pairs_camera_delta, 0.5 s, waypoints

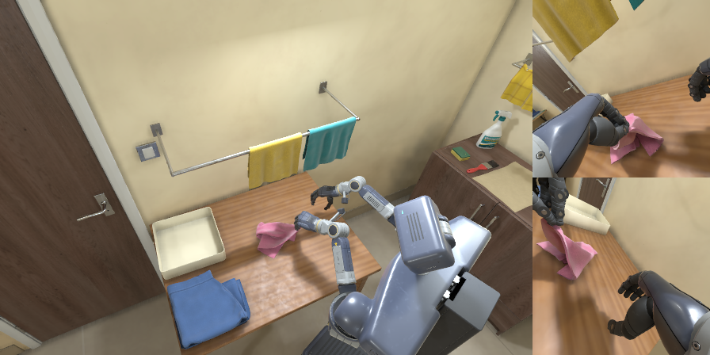R 273 142 1618, -21 71 67, -91 -39 13, 53, tips 15 13 124, 21 80 126, 4 80 125, -13 81 122, -28 83 109. L 166 212 1462, -21 40 89, 77 63 -10, 0, tips 17 -45 123, 21 -52 126, 5 -52 125, -12 -47 121, -28 -49 109. Base. Camera 2159, 0 -70 -72

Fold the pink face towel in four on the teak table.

R: position x=-1 y=+0 z=+0 rotation rx=-0.1 ry=+0.2 rz=+0.2 grip=+1 thumb thumb_x=+0 thumb_y=-1 thumb_z=+0 index index_x=+0 index_y=+0 index_z=+0 middle middle_x=+0 middle_y=+0 middle_z=+0 ring ring_x=+0 ring_y=+0 ring_z=+0 little little_x=+0 little_y=+0 little_z=+0 | L: position x=+1 y=-4 z=-2 rotation rx=+0.1 ry=+0.0 rz=-0.1 thumb thumb_x=+3 thumb_y=-32 thumb_z=-19 index index_x=-2 index_y=+23 index_z=-11 middle middle_x=+0 middle_y=+10 middle_z=-6 little little_x=+0 little_y=+0 little_z=+0 | base forward=+0 left=-1 turn_left=+0.0
